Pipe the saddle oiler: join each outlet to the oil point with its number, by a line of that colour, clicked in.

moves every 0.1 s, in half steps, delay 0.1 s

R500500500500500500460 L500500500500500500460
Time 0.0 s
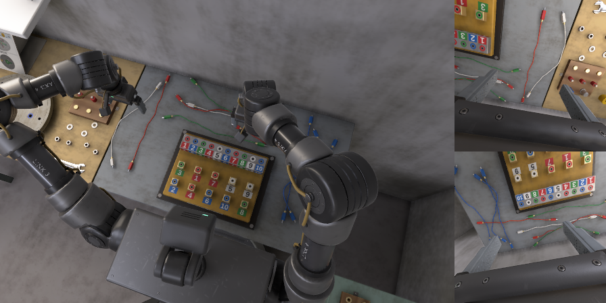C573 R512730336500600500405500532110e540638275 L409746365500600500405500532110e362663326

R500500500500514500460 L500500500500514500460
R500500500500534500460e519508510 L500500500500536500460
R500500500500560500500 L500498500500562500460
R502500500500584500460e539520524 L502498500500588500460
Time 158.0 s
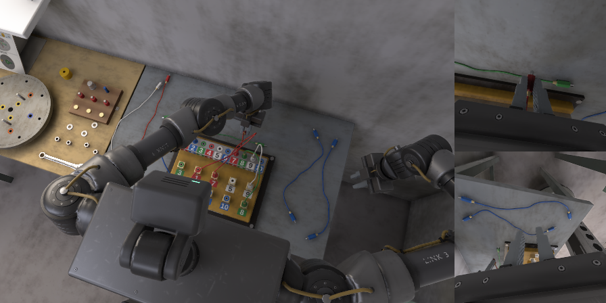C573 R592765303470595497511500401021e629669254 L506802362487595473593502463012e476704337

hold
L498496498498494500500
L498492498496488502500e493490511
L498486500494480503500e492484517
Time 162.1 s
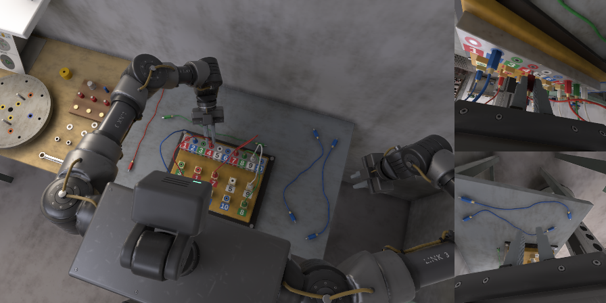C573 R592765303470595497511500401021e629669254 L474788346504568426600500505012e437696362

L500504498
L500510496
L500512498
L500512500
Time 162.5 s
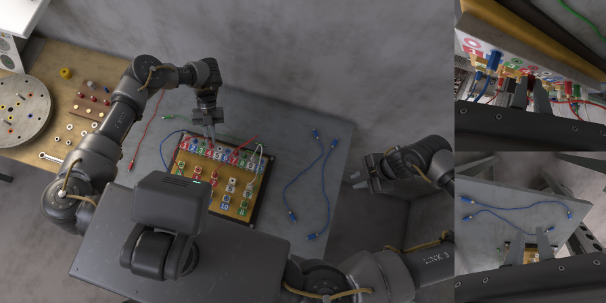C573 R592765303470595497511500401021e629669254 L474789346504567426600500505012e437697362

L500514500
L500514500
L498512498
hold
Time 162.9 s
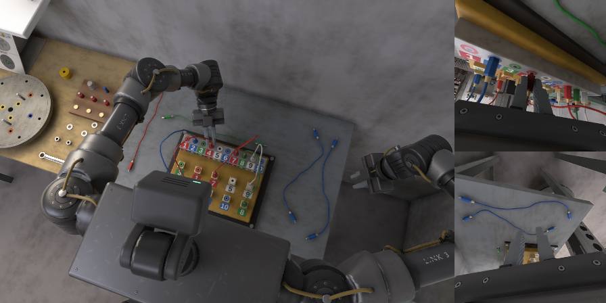C573 R592765303470595497511500401021e629669254 L474791346504567426600500505012e439699361

L500506498
hold
hold
L498510500
L498516500
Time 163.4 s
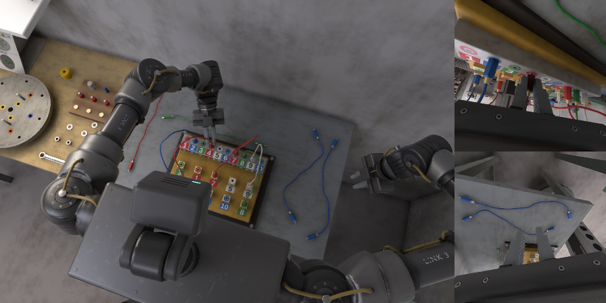C573 R592765303470595497511500401021e629669254 L474791346504567426600500505012e439699361

L498520500
L498520500
hold
hold
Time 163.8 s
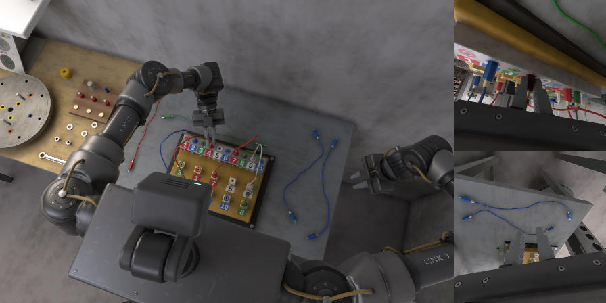C573 R592765303470595497511500401021e629669254 L474792346504567426600500505012e441700360

hold
L498508500
L498498500
L498496500
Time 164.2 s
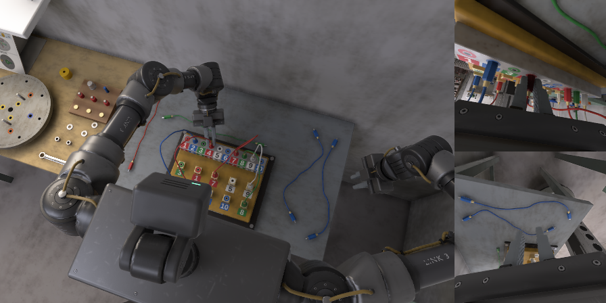C573 R592765303470595497511500401021e629669254 L474792346504567426600500505012e439700360

hold
hold
hold
hold
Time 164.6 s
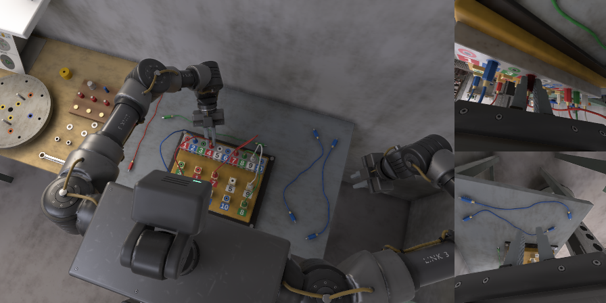C573 R592765303470595497511500401021e629669254 L474792346504568427600500505012e438699361

L500498502498500500510
L498500500
hold
hold
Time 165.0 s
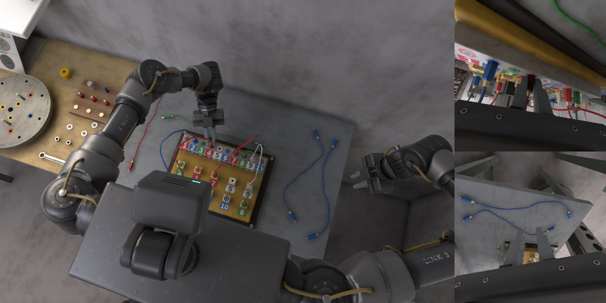C573 R592765303470595497511500401021e629669254 L474792346504567426600500506022e439700360

hold
hold
hold
L501496506
L502488514
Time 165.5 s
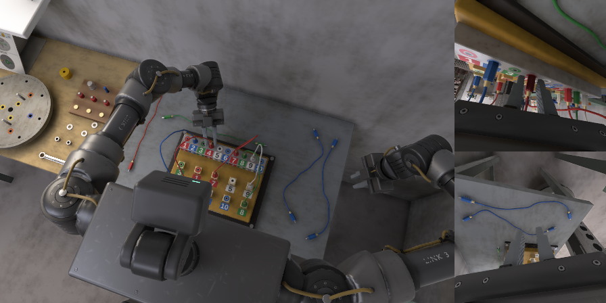C573 R592765303470595497511500401021e629669254 L474792347504567426600500505022e439699360

L501478526502498500500
L503472532502496500500
L517472530502492500500
L536476518502488500500
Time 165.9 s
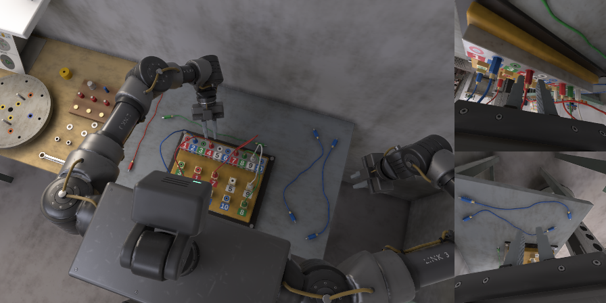C573 R592765303470595497511500401021e629669254 L477786353507568427600500510022e441696361

L556486500502480502500
L573496484502476502500
L573506472502478500500
L561512465502484500500
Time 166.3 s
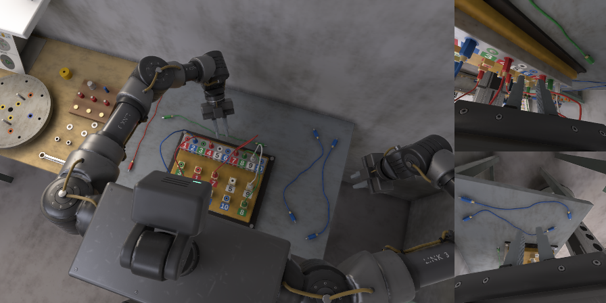C573 R592765303470595497511500401021e629669254 L489786350516569430597501523022e441698360

L540516463502490500500
L526518465
L515516472500498498500
L508510481
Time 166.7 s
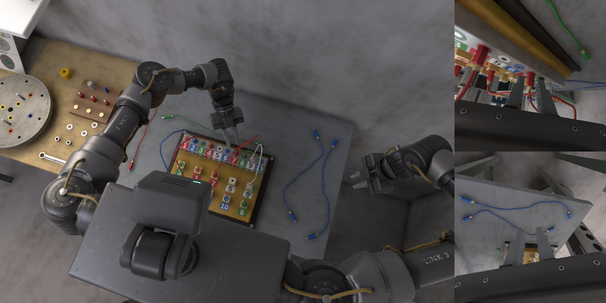C573 R592765303470595497511500401021e629669254 L496789343519570431596500527022e440702359

L503504492500498500500
hold
hold
L501506492
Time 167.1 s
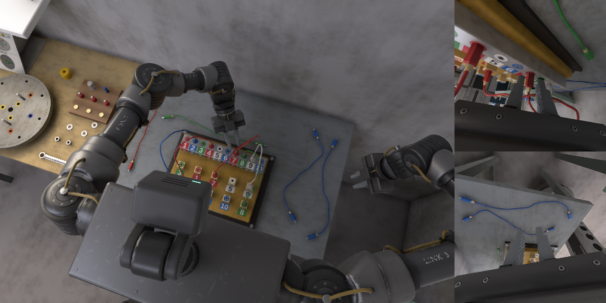C573 R592765303470595497511500401021e629669254 L496789342520570431596500528022e439703359

L502510486
L504512481
L504510483
L503506488
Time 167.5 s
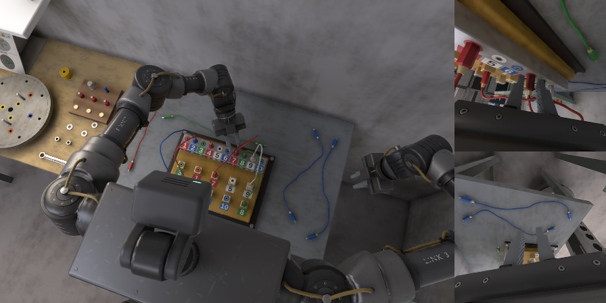C573 R592765303470595497511500401021e629669254 L497792339520570431596500528022e439705358

hold
hold
L500500500500500500478
hold
hold
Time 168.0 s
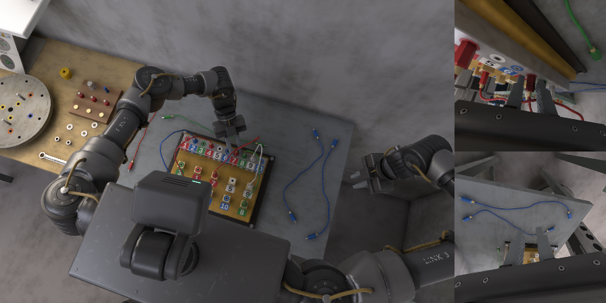C573 R592765303470595497511500401021e629669254 L497792338520570431596500528014e439706358

hold
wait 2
L498506500
L498510500
L498516500
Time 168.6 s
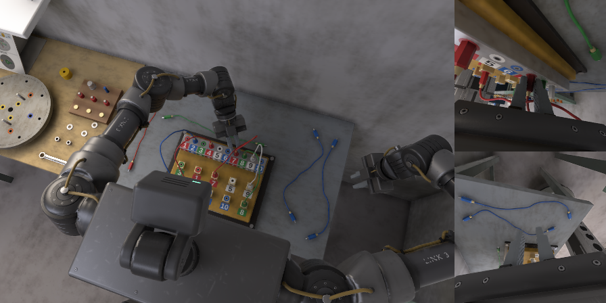C573 R592765303470595497511500401021e629669254 L497792338520569431596500528013e439706358

L498520500
L498520500
hold
hold
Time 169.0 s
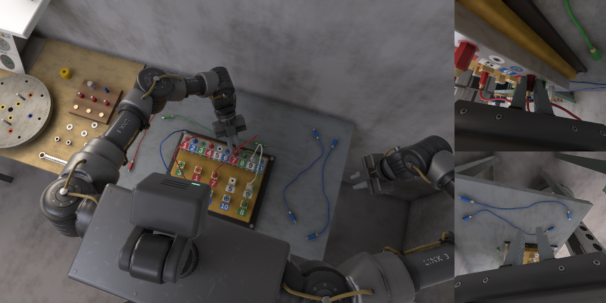C573 R592765303470595497511500401021e629669254 L497792338520568430596500528013e440706358

L498508500
L498498500
L498496500
hold
hold
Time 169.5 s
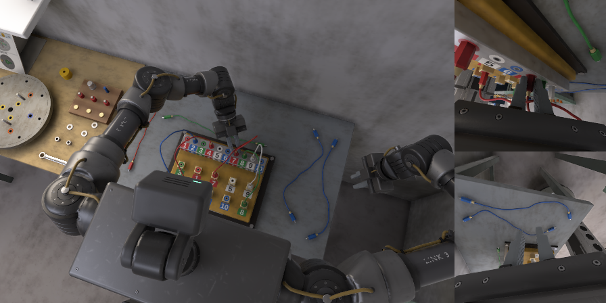C573 R592765304470595497511500401021e629669254 L497792338520570431596500528013e439706358

hold
hold
L498498500500500500510
L498500500500500500508
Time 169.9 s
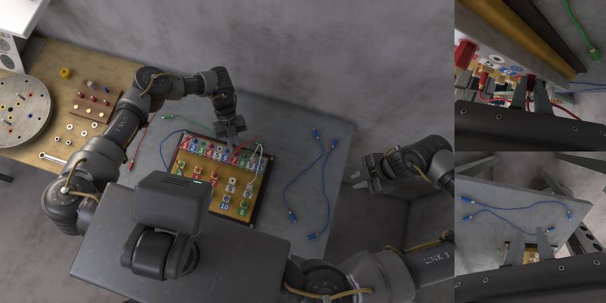C573 R592765303470595497511500401021e629669254 L497792338520570431596500528013e438706358

hold
hold
hold
hold
L500502500
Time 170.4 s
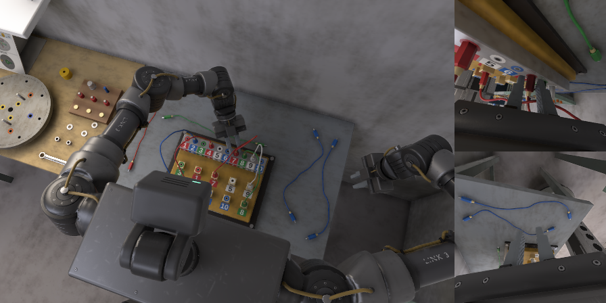C573 R592765303470595497511500401021e629669254 L497792338520570431596500528021e438706358

hold
hold
hold
L499494506
L496488515
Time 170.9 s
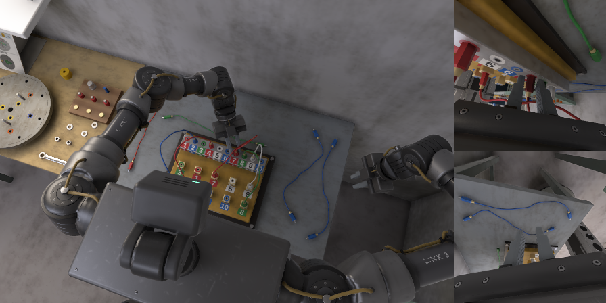C573 R592765303470595497511500401021e629669254 L497792339520570431596500528021e439706358

L493478527
L488470536
L483464546
L473468551502496502500
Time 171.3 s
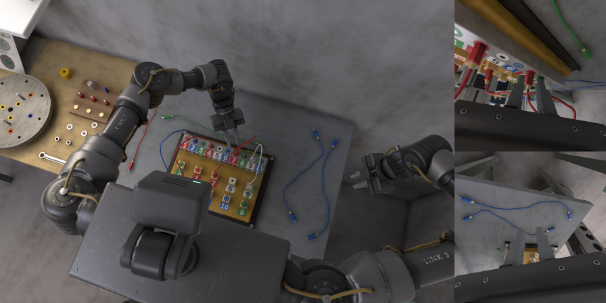C573 R592765303470595497511500401021e629669254 L494786346520570431596500528021e439701360

L462478554508488503500
L448490558515482504500e422476525
L432502562519476506500
L423508565521472510500
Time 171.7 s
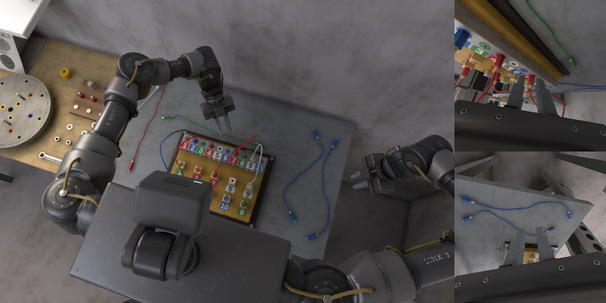C573 R592765303470595497511500401021e629669254 L484784358525577441592500539021e425696365

L418512563523470512500
L419514565524470514500
L420514563522470514500
L422514561522470514500
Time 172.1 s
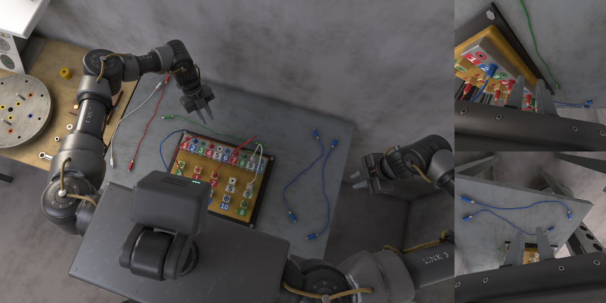C573 R592765303470595497511500401021e629669254 L468787371528587460582500558021e405694365

L421514549520468516500
L423512532518468516500
L428508508516468518500
L432508487516468518500e430492483
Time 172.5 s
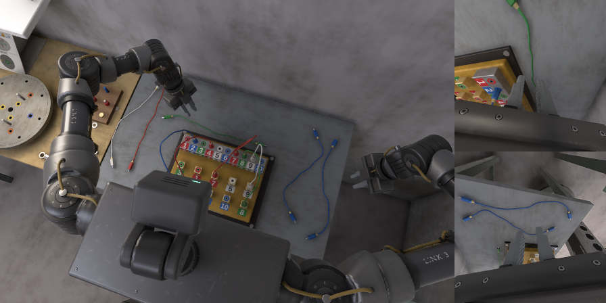C573 R592765303470595497511500401021e629669254 L450789378523595480564500577021e390694363

L437506475516468518500
L436506469514468519500
L436508467510468519500
L436508467510468521500
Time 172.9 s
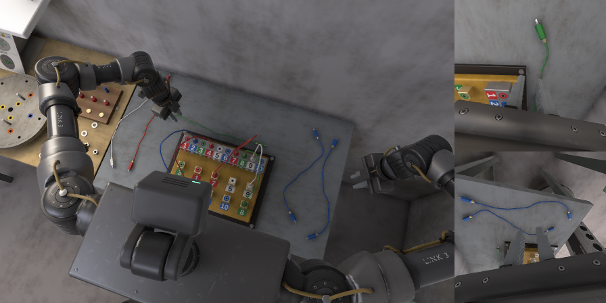C573 R592765303470595497511500401021e629669254 L437791371513599494544500590021e378693359

L436508467508468521500
L436508467506468521500
L436508467506466521500
L436506467507466523500
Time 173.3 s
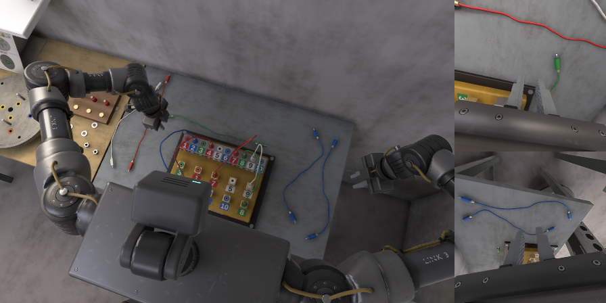C573 R592765303470595497511500401021e629669254 L423792364499600501521499598021e372693356

L438506466505468524500
L442506468500468522500e506498503
L451506471500468522500e522486514
L461504476500466522500e539480522
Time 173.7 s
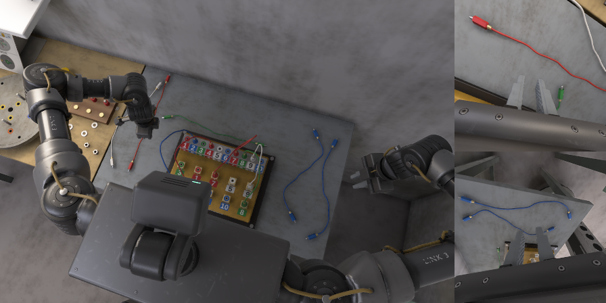C573 R592765303470595497511500401021e629669254 L413793359485599501501500600021e373693357

L474500479498466522500e549484525
L482498482496466523500e553486524
L484498484494466523500e553488522
L484500484494466521500e546494517
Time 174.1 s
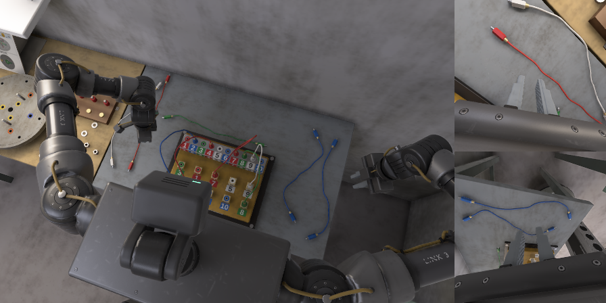C573 R592765303470595497511500401021e629668254 L408793354468594492474500597021e383690361

L486500483494466521500e544494515
L486498483492466521500e544496513
L486498483490466521500e533502508
L486498483490466519500e523510504
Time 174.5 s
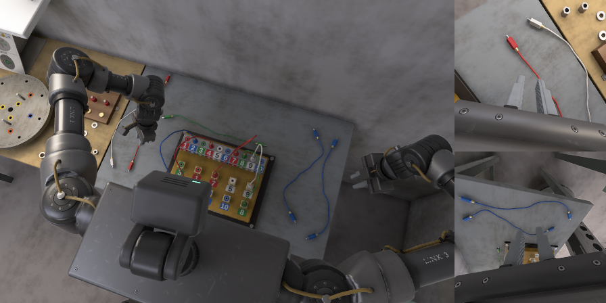C573 R592765303470595497511500401021e629669254 L405793351459589480454500589021e391689364

L486500483488466517500e527504505
L484498484488466517500e525498505
L486498483486466516500
L486498483486466516500
